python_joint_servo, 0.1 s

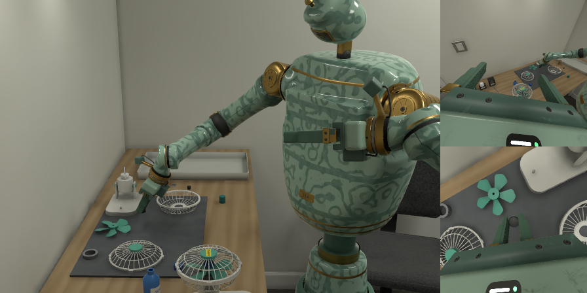R joints 19 53 -31 101 53 -96 -72, 450 -443 879, 32 -36 -88, -74 -67 1, 20. L joints 22 64 13 114 -76 73 -70, 435 286 1307, 46 -87 -17, -88 -41 -24, 110. Torso joints 407. Camera 1042 944 1579, -51 -80 -31, -84 54 0
right.servo_j([0.326, 0.924, -0.548, 1.769, 0.930, -1.670, -1.259])
right.gripper.move(0.020)
left.servo_j([0.387, 1.110, 0.220, 1.998, -1.327, 1.267, -1.227])
left.gripper.move(0.110)
torso.move(0.407)

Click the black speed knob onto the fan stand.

right.servo_j([0.353, 0.940, -0.517, 1.648, 0.940, -1.642, -1.248])
right.gripper.move(0.000)
